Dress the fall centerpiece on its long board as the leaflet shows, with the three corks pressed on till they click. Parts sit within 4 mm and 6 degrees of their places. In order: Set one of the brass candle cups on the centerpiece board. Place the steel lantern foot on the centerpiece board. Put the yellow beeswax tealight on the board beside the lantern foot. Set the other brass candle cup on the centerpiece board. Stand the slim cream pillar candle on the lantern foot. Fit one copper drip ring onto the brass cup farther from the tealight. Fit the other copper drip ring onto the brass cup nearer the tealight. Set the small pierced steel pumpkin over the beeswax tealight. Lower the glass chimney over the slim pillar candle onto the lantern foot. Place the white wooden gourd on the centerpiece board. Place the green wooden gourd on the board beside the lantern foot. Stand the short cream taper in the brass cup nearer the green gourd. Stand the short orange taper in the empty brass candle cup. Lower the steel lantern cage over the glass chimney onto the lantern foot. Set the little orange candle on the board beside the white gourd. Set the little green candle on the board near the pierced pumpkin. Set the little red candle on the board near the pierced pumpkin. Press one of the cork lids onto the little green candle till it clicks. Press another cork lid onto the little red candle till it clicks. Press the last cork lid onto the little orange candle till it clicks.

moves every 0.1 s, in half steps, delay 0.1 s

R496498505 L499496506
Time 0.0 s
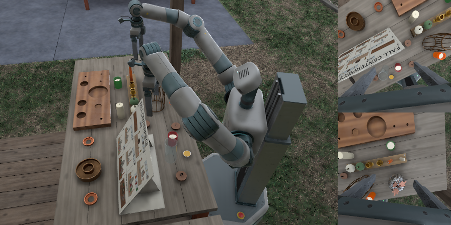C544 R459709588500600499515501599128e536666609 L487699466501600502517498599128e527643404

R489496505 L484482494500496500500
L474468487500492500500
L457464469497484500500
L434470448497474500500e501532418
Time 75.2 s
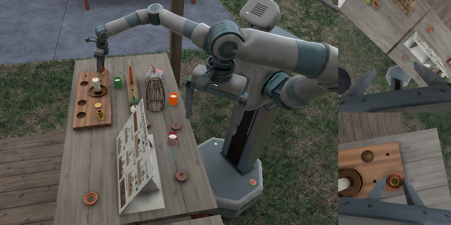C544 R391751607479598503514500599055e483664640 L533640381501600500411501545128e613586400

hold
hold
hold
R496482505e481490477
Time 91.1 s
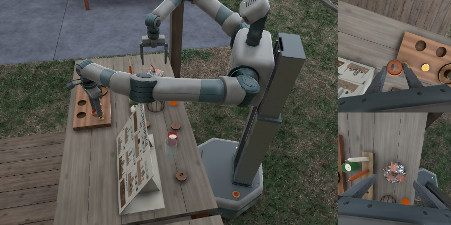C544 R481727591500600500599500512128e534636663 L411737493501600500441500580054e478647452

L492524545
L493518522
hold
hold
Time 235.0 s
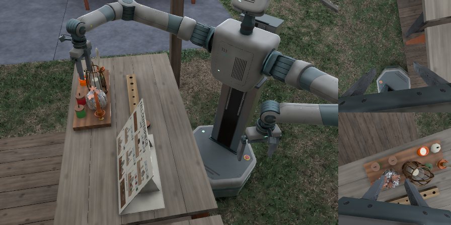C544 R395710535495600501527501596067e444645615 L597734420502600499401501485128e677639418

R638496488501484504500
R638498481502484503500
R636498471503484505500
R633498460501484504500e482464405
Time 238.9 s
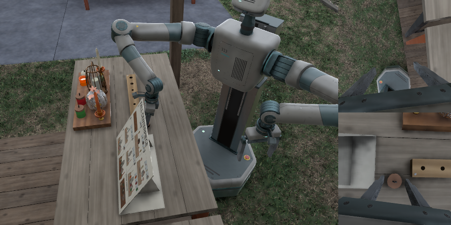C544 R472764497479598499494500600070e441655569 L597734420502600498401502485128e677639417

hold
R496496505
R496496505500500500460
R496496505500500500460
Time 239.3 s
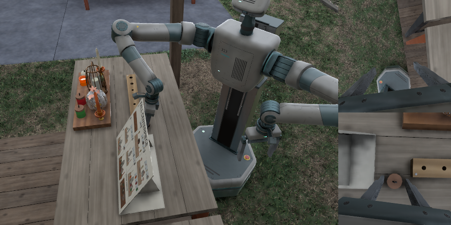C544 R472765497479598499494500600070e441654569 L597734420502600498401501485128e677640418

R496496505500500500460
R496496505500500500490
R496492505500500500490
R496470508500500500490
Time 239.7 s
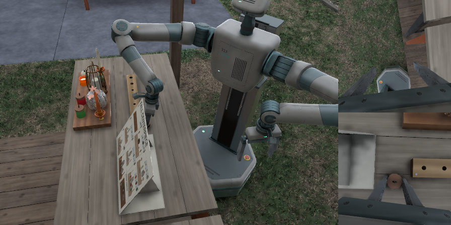C544 R472765497479598499494500600049e441654569 L597734420502600498401501485128e677640418

R494442509
R488408518
R482384527
R474370540e510452493
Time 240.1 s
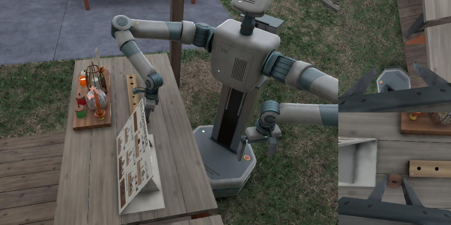C544 R471755498479598498494501600049e441650572 L597734420502600499401502485128e677640418

R466370553e510452503
R457376564502498499500e509458516
R451384573
R444394584
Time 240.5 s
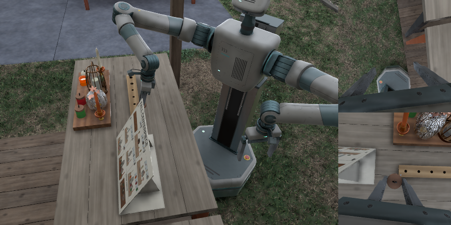C544 R466734506479598498493501600049e442640588 L597734420502600499401501485128e677639417

R438400593503498500500
R433410599
R426416601501498502500
R420424602501498502500e507506541
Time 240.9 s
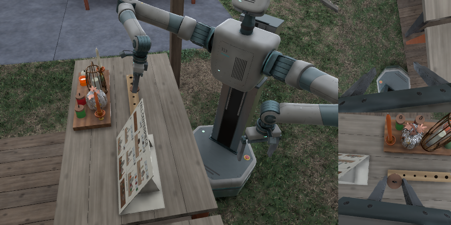C544 R457718520480598497491501600049e444639611 L597734420502600499401501485128e677639417

R416430603
R412436604503498500500
R406442603503498500500
R398450601
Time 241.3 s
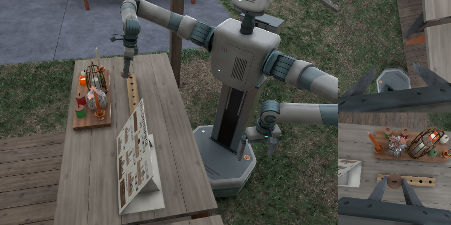C544 R444707537480598496489501599049e449646631 L597734420502600499401501485128e677639417

R393456598502498503500
R386464592502498503500
R383468587502498503500
R378476583502498503500e491488480
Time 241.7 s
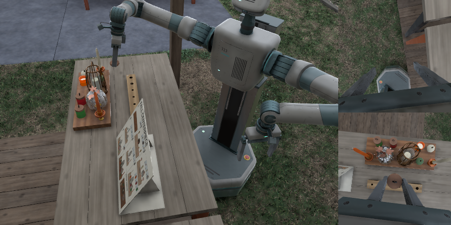C544 R426701553480598496487501599049e454656644 L597734420502600499401501485128e677639417

R374480579502498503500e487482475
R371486574502498503500e483472465
R367490569502498503500
R364492564502498503500
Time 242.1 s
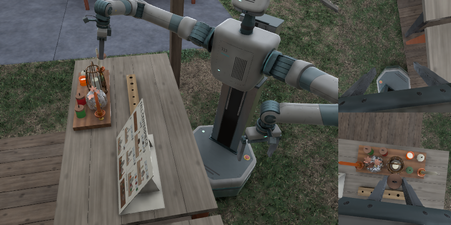C544 R407699565481598495485502599049e456659648 L597734420502600498401501485128e677639417

R362496561503498505500
R367514554503498505500
R376538550503498505500
R395570542
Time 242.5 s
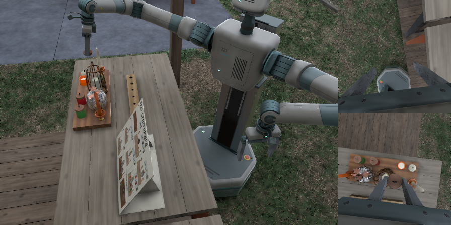C544 R385700574481598495483501598049e454657645 L597734420502600498401501485128e677639417

R415596533
R437618525501500504500e473500451
R452626519
R467626516
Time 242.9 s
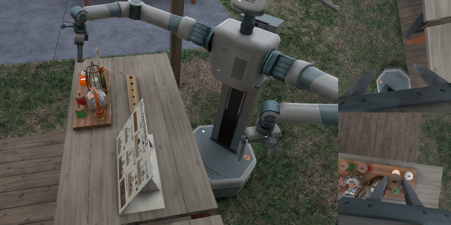C544 R372717579480598496482501598049e452658641 L597734420502600498401501485128e677639417

R476618512
R484602509501498502500
R490582507
R493554505
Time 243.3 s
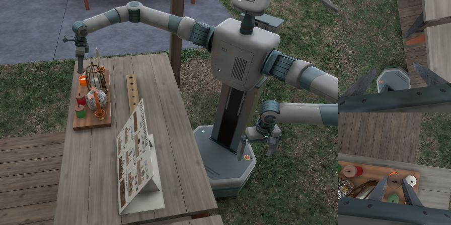C544 R368737580480598496482500598049e451661640 L597734420502600498401501485128e677639417

R496530505
R496512505
hold
hold
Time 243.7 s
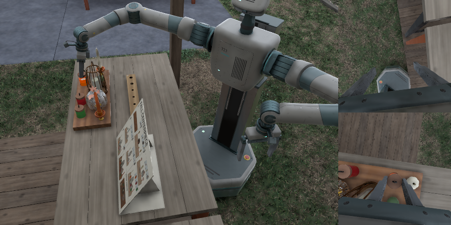C544 R368743580479598496481500598049e451662639 L597734420502600498401501485128e677639417

hold
hold
hold
R498496504
R500496503
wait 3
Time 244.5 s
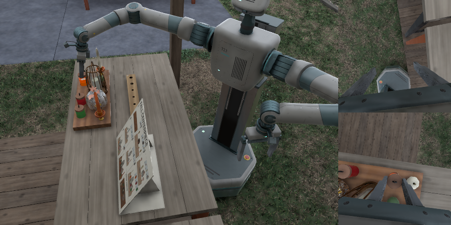C544 R368743580479598496481500598049e451662640 L597734420502600498401501485128e677639417

R495504503
R495514503
R495524503
R495528503
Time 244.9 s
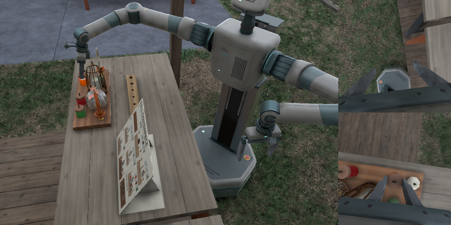C544 R368745580479598496481500598049e451662639 L597734420502600498401501485128e677639417

R496530505
R496528505
R497524507
hold
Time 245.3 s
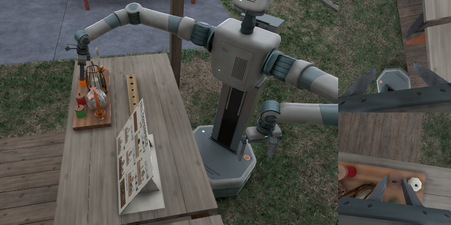C544 R368748580478598496481500598049e450663638 L598734420501600498401501485128e677639417

hold
hold
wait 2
R497508507
R497498507500500497518
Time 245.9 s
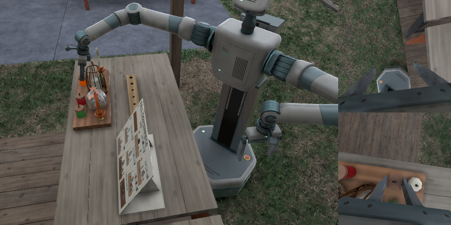C544 R368748580478598496481500598049e450663638 L598734420502600499401501485128e676639417

R497496507
hold
hold
R500486503
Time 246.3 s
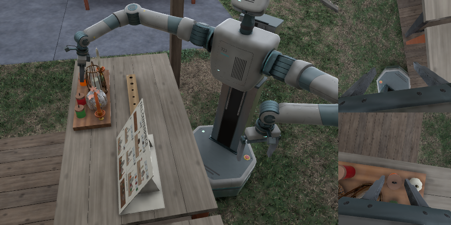C544 R368749580479598496481500598067e450664638 L597734420502600498401502485128e677639417

R498470504 L493492507
R497450502
R495418503
R496394505
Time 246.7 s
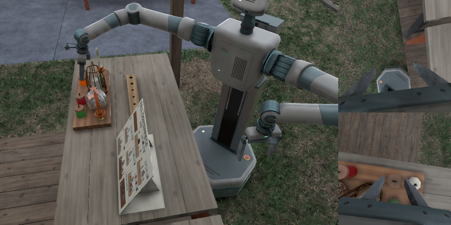C544 R368745580479598496481500598067e450663639 L597734420502600499401501485128e677639417

R495378506
R491374509
R486374512
R482376515502500499510
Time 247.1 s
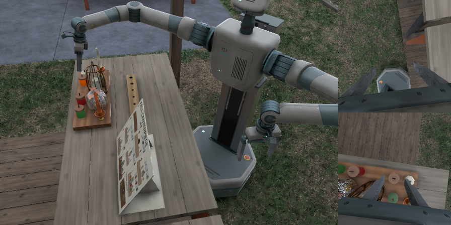C544 R368726580479598495481501598067e451660640 L597734420502600498401501485128e677639417

R476380522e480450441
R471386525500500500536
R467400530
R464420533501502502521
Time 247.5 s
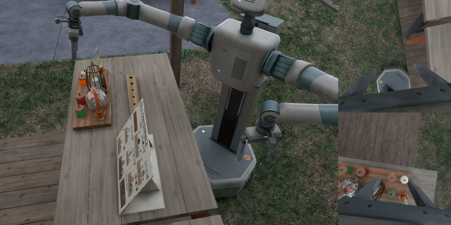C544 R365706583480598495481501598107e450654636 L597734420502600498401502485128e677640418

R465448530
R468470525
R478486518
hold
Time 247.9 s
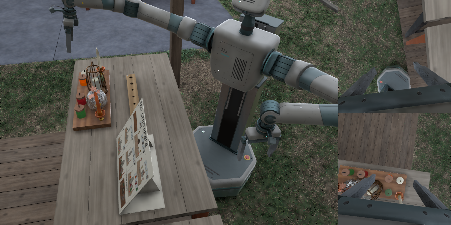C544 R360696587479598495482501598128e448649631 L597734420502600498401501485128e677640418

hold
hold
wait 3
R493494505
hold
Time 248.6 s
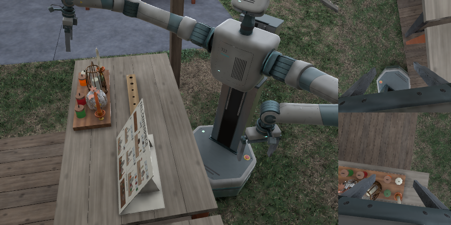C544 R359696588479598496482500598128e448648630 L597734420502600498401501485128e677640418

R493494505
hold
hold
hold
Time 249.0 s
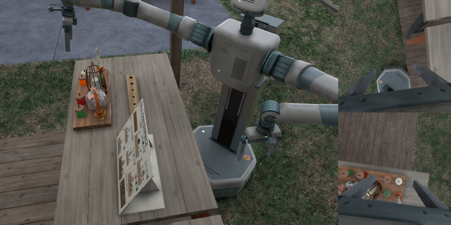C544 R358696588479598496482500598128e448648630 L597734420502600498401501485128e677640418

hold
hold
hold
hold
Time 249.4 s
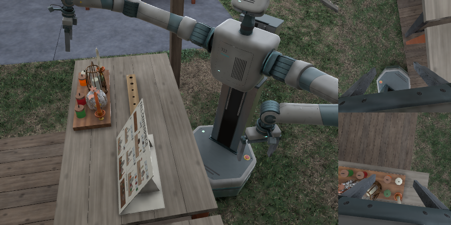C544 R358696588479598496482500598128e448648630 L597734420502600498401501485128e677640418

hold
hold
hold
hold
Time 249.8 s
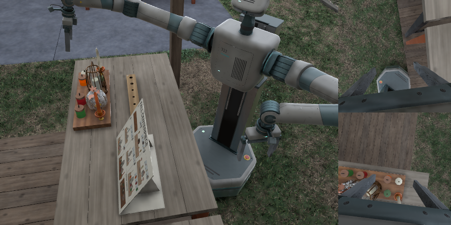C544 R358696588479598496482500598128e448648630 L597734420502600498401501485128e677640418

done
